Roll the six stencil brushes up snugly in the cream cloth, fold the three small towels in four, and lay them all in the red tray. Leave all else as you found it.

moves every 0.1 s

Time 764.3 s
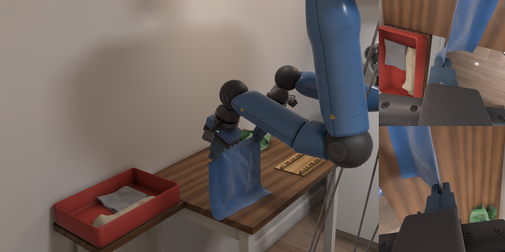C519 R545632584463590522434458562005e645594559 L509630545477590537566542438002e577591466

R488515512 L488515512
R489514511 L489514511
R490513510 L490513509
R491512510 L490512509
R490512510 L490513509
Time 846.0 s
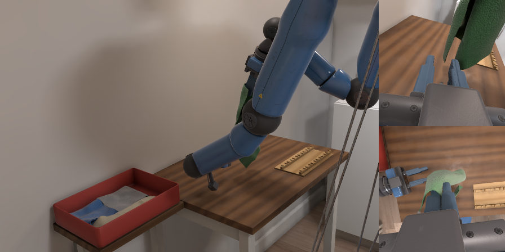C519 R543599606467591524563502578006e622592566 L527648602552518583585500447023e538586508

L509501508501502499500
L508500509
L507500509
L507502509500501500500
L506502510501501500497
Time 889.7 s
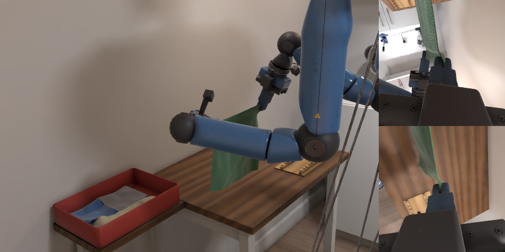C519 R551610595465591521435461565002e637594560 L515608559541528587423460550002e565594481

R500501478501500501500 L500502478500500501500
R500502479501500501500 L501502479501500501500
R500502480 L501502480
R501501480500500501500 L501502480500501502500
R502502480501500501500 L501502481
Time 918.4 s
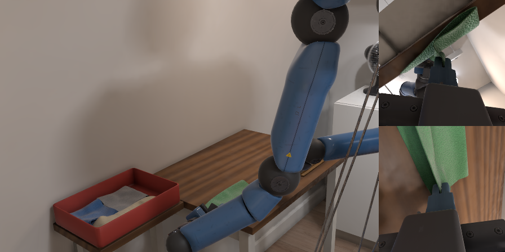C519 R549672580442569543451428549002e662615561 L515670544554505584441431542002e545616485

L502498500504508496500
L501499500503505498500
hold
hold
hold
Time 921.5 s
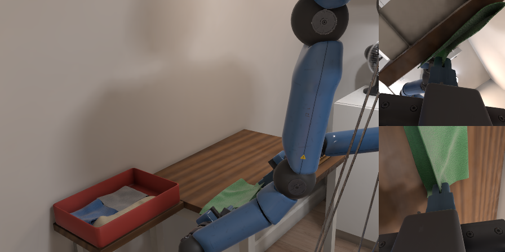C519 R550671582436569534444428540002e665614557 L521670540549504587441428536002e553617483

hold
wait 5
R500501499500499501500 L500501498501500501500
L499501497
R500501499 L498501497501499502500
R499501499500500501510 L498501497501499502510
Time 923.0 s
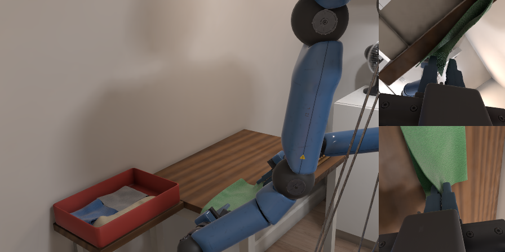C519 R549671582435568533444427540014e665614557 L519669540549503587442426535018e553617483

R499497501 L498497500
R503497498 L498498496
R507497495 L497498491
R510496493 L497498488
R511496491 L497498486
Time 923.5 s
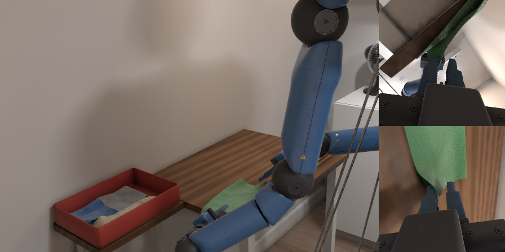C519 R552669580435568533445427540018e668613558 L518668535549503587442426535018e552617482

R511497492 L496498487
R510496495 L496498488500501501503
R508496499499499499500 L495498492499503506500
R505496502497499498503 L495499496498505512507
R504495504496500498500 L494499498498506515500
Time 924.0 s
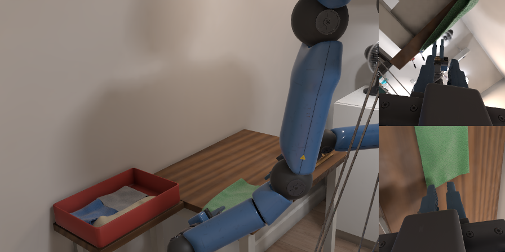C519 R556667579436570531443429542018e672612558 L515668531552511585454421539025e551617482

R504495504495500498504 L494499498497506516503
R505495504496499498500 L493499498497506516500
R505494504496499498500 L493499498497506515503
R505494505496500498500 L493499497498507515500
R505494505496500498503 L493498497498507515503
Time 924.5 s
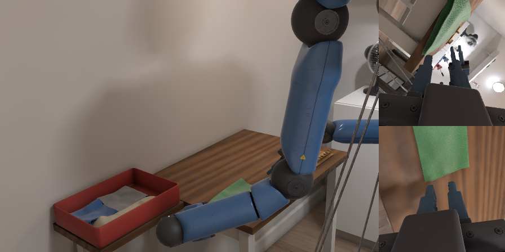C519 R559664581438575525440435547025e673611553 L511667529556531577484413547034e552617482

R505494505496499498500 L491497498498506515500
R506494506495499497500 L491497498497506515504
R506493506495500497500 L491498499497507515500
R505493506496500498503 L491498500498507516503
R505493507496500498500 L491498501498506516500
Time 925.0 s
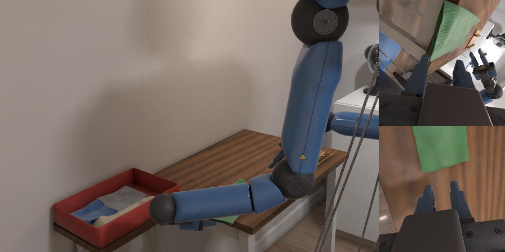C519 R561661584441579518437442551028e672611548 L507666529553549569513415551041e553617483

R506493507496499498500 L491498501498506515503
R506493507496499498500 L489497502497506515500
R506494507496500498500 L489497502497506514500
R504496504 L494498502499504509500
R501498501499500500503
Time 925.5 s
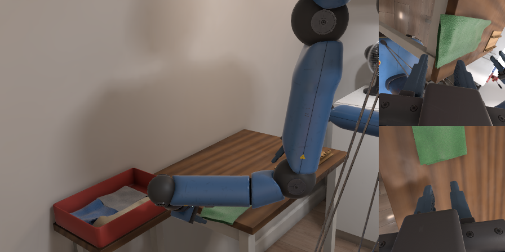C519 R564658588444582512435447554028e668612544 L502665530546564561539424551044e554617483

hold
hold
hold
hold
hold
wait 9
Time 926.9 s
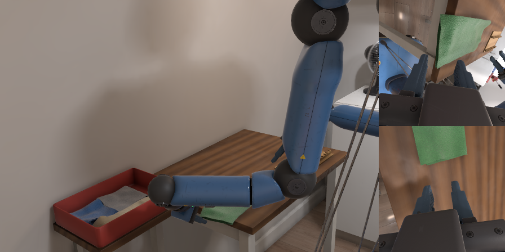C519 R564658588444582512435447555031e668612544 L502665530545564562539423551044e554617483

L503507504499500500503
L506514508499500500506
L507516510499500500500
L507515510499500501509
L507514510
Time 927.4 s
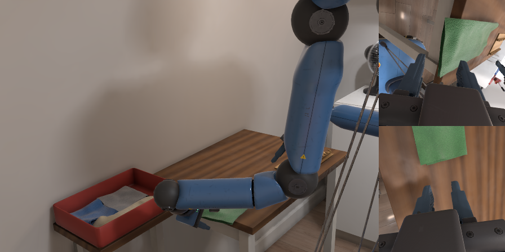C519 R564658588444582512435447555031e668612544 L505672534545566560539425553053e555618484

L507513510499500500503
L507512510
L507510510499500501500
L508506511
L509503512
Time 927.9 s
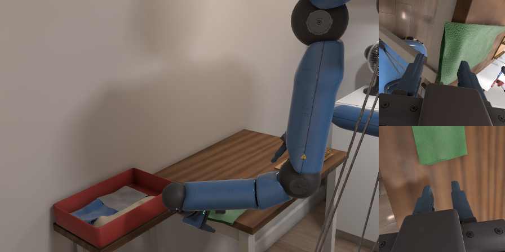C519 R564658588444582512435447555031e668612544 L509677540545567559540426554056e557618484

L509502513
L509502512
L508501511
L507500509500499500497
L504497505
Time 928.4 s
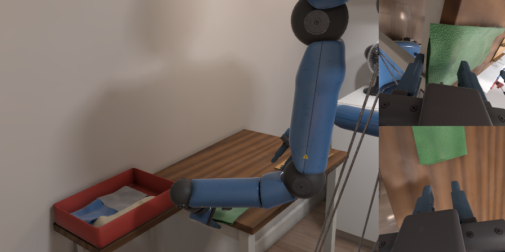C519 R564658588444582512435447555031e668612544 L514678546544567559540426554055e559618484

L501494502
L500491500
L500490500500500500497
L500489500
L500488500
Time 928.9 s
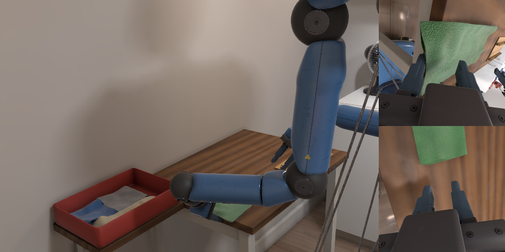C519 R564658588444582512435447555031e668612544 L513673546544567560540426554050e561618483

hold
hold
L500499500
L500499500
hold
hold
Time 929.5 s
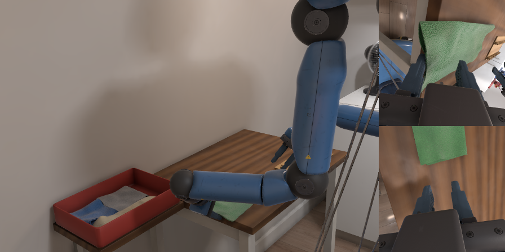C519 R564658588444582512435447555031e668612544 L514672546544567560540426554050e561618483

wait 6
L500499500500501500496
L500498501501501500492
L500498501
L500499501500500500484
L500500500
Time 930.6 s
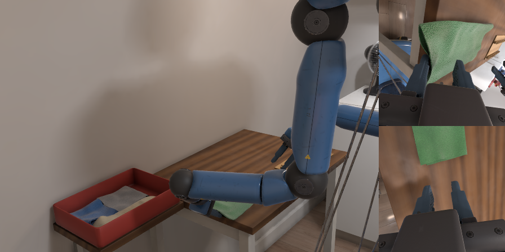C519 R564658588444582512435447555031e668612544 L514671547545567560540426553034e561618483

L499501499500500500492
hold
L499501499500500500492
L499502499
L499502498500500500482
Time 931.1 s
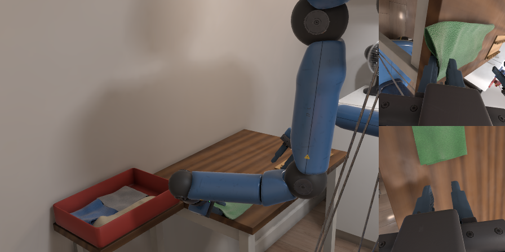C519 R564658588444582512435447555031e668612544 L513672546545567560540426553018e560618483

L498504497
L497506496
L498504497
hold
hold
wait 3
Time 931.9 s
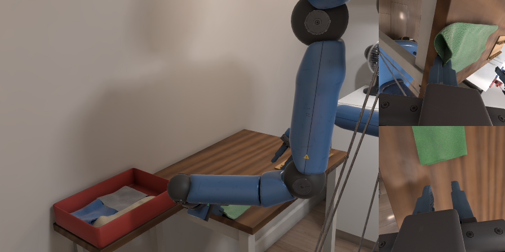C519 R564658588444582512435447555031e668612544 L512674545545567560540426553003e559618483

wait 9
R500498500 L500498500
R500492500e500494500 L500492500e500494500
R500484500e500485500 L500485500e500485500
R500478500e500480500 L500478499e500479500
R500474500e500479500 L500473499e501479500
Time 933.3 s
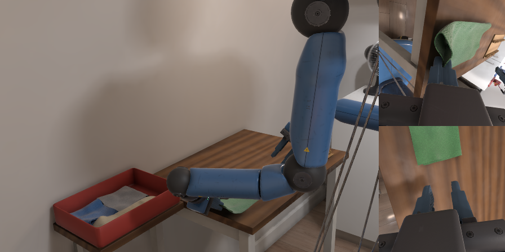C519 R564651588444582512435447555031e668606544 L512667545545567560540426553003e560612483

R500475500e500480500 L501475500e501480500
R500479500e500480500 L501479500e500480500
R500481500e500480500 L500481500e499480500
R500480500e500480500 L500480500e499480500
R500480500e500480500 L500480500e500480500
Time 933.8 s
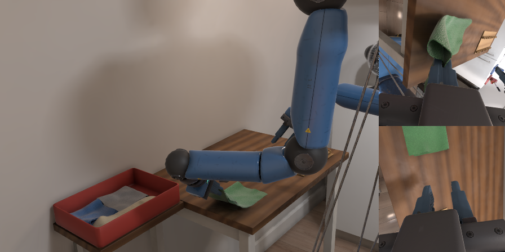C519 R564640588444582512435447555031e668595544 L512656545545567560540426553003e560601483

R500482500e500480500 L500482500e499480500
R501488500e500481500 L500488500e498481501
hold
R500499500
hold
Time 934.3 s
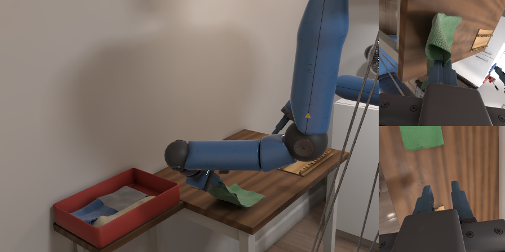C519 R564634588444582512435447555031e668588544 L512650545545567560540426553003e559594483

hold
hold
hold
L501488504499500501500
L501476509498500501500
L502472510498500502500
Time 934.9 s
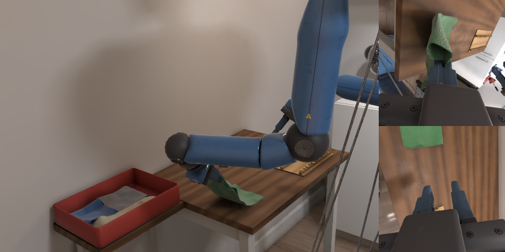C519 R564634588444582512435447555031e668588544 L512645547544568558541427555003e560594483

L502473510498500502500
L501474510498500501500
L500474510498500501500
L499476510498500501500
L498478510499499501500
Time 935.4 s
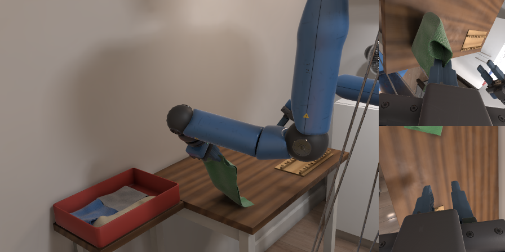C519 R564634588444582512435447555031e668588544 L513631552541572555543431558003e560594484

L498479509499498501500
L498479509
L497479509499499501500
L495479508499498501500
L491479506499497501500
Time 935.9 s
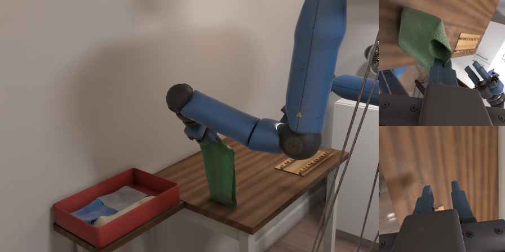C519 R564634588444582512435447555031e668588544 L511619557538574555542433561003e556594486

L487479505498496501500
L484478504498496501500
L482478503499496501500
L480478502499495501500
L480480501498495500500
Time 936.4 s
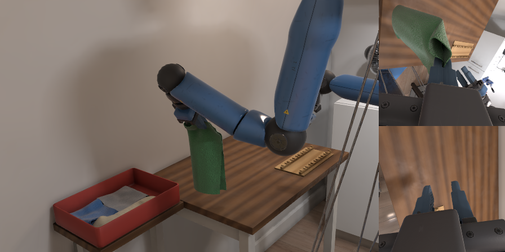C519 R564634588444582512435447555031e668588544 L502607559532576556538435566003e548593491

L480482501498496501500
L480484501499495501500
L479490501499494501500
L478495500498493500500
L477497500499493500500
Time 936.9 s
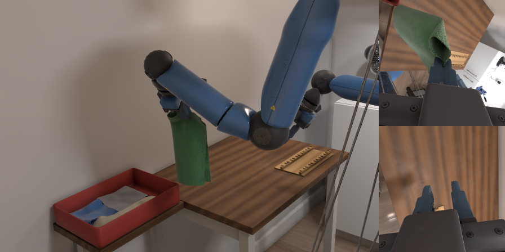C519 R564634588444582512435447555031e668588544 L490601560526578557531438572003e539590494

L477497500499493501500
L477497499499492501500
L476498499499492501500
L476498499499492501500
L478498499499493500500
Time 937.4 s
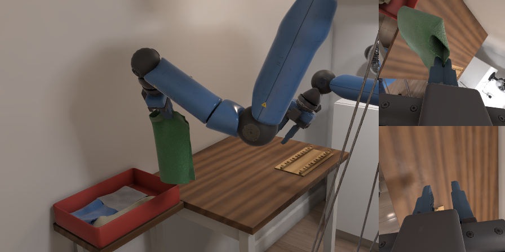C519 R564634588444582512435447555031e668588544 L479600559518579559523439576003e533588496

L486499499499496500500
hold
hold
hold
hold
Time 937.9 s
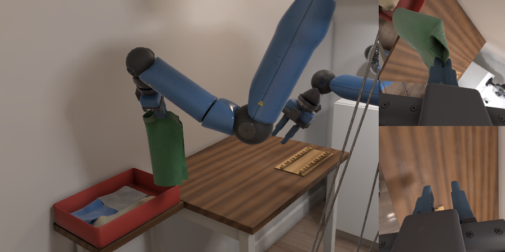C519 R564634588444582512435447555031e668588544 L474599559515580558519440577003e531587496

hold
hold
hold
hold
hold
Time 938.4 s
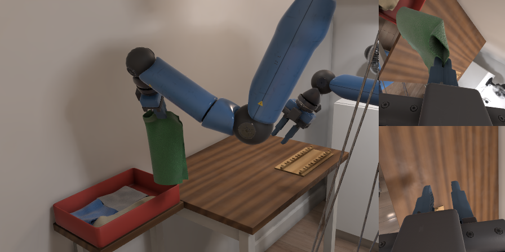C519 R564634588444582512435447555031e668588544 L474599559515580558519440577003e531587496

hold
hold
hold
hold
hold
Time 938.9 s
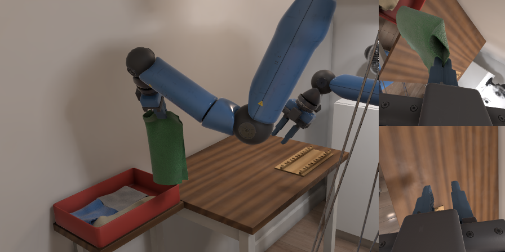C519 R564634588444582512435447555031e668588544 L474599559515580558519440577003e531587496

hold
B500501500
B499507500
B497517500
B496527499
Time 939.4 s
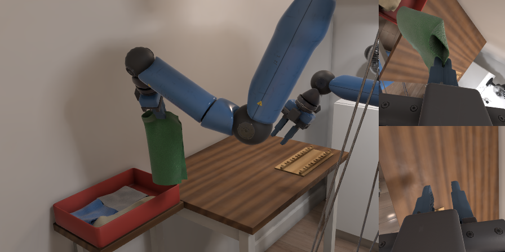C519 R564634587443582511435447555031e666588541 L473599558514580558519440578003e529587493

B495536499
B493542500
B492546500
B493547499
B493546499
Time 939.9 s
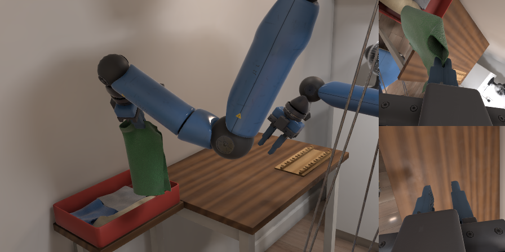C519 R549633566444582512435447555031e653588522 L458599537515580559519440577003e516587475

B493543499
B494539499
B495532500
B496524500
B498514500
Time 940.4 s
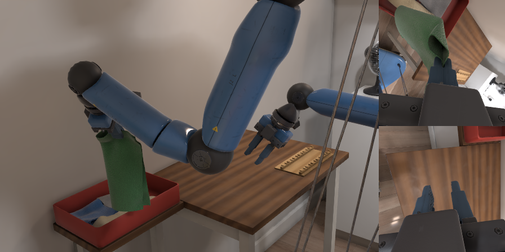C519 R537633549444582512435447555031e641588506 L446599521515580559519439577003e504587458

R502500502500500500500 B500506499
B501508493
R502501503 B502520483
B503533472
B505543465
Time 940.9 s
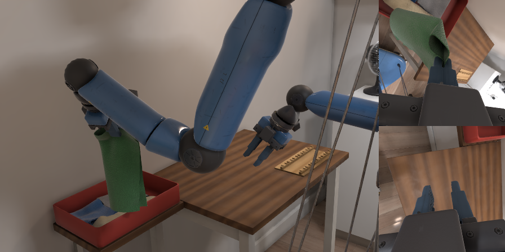C519 R536634548444582514438447558031e636588497 L445599524517580557524440577003e497587457

B506549462
B506550461
B505544464
B504535470
B503523479
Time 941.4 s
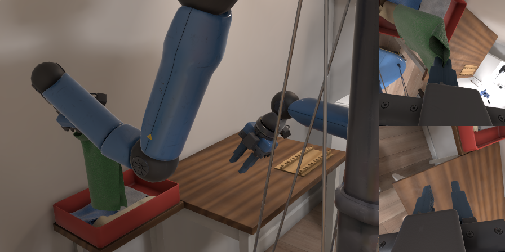C519 R525634538448582523446447566031e620588476 L430600526526579555533439572003e476587454

B502510489
B502505491
B506512479
B511524461
B516534446
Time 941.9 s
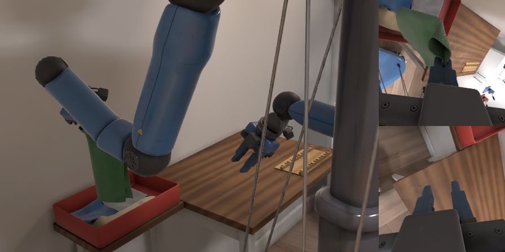C519 R527634539448581527452447570031e614588469 L432598536529580552540440570003e469587460

B518539439
B519540437
B518536441
B514529451
B509519466
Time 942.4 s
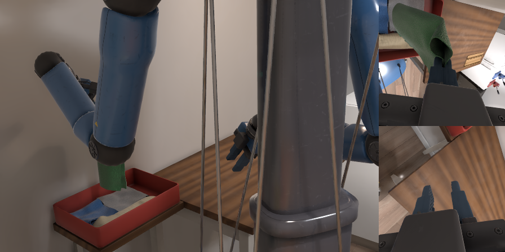C519 R523634542456582537467447578031e595588454 L429600558540579545552439560003e451587477

B504508484
hold
hold
hold
hold
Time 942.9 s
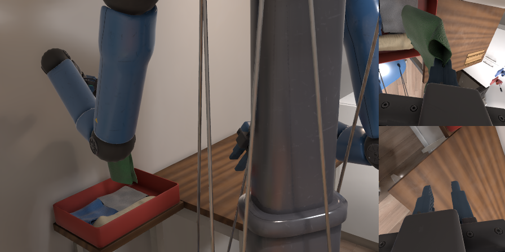C519 R525634542457582538471447580031e593588453 L433599563542580544555440558003e450587480

hold
hold
hold
hold
hold
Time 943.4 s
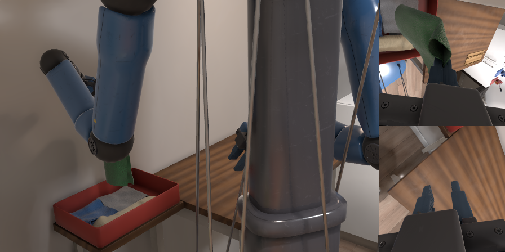C519 R525634543457582538471447580031e593588453 L432599563542580543555440558003e450587480

hold
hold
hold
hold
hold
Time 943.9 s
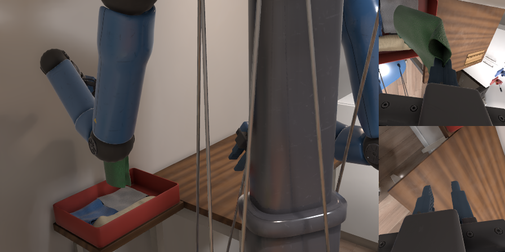C519 R525634543457582538471447580031e593588453 L432599563542580543555440558003e450587480

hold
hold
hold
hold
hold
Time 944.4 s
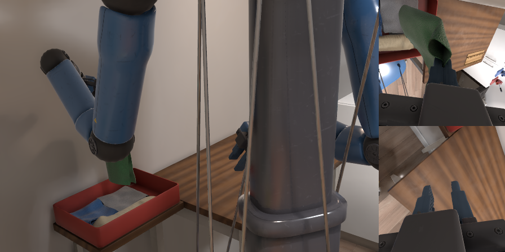C519 R525634543457582538471447580031e593588453 L432599563542580543555440558003e450587480

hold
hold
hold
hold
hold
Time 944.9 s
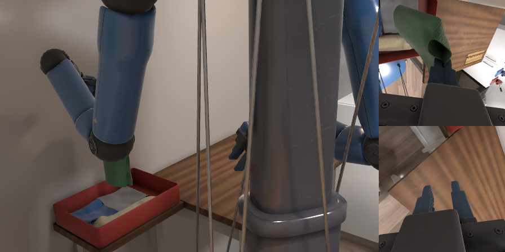C519 R525634543457582538471447580031e593588453 L432599563542580543555440558003e450587480

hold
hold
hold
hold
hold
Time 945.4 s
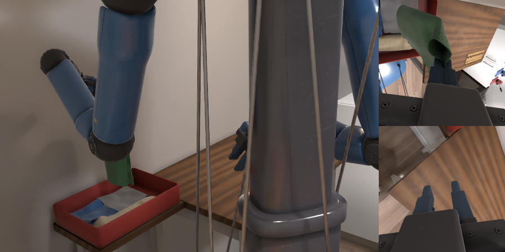C519 R525634543457582538471447580031e593588453 L432599563542580543555440558003e450587480

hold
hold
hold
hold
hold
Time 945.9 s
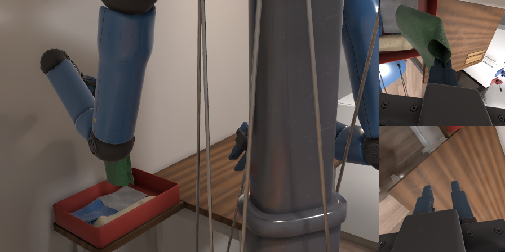C519 R525634543457582538471447580031e593588453 L432599563542580543555440558003e450587480

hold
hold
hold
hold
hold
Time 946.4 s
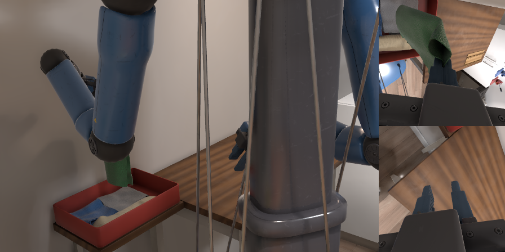C519 R525634543457582538471447580031e593588453 L432599563542580543555440558003e450587480

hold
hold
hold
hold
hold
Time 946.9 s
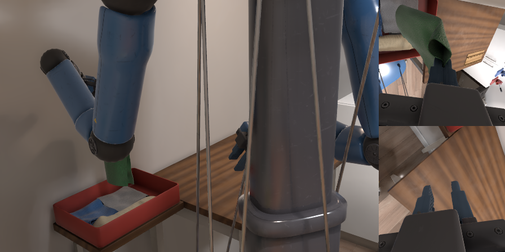C519 R525634543457582538471447580031e593588453 L432599563542580543555440558003e450587480

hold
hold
L494501495499500501500
L488502490498499502500
L486503487498499502500
L486504487498499502500
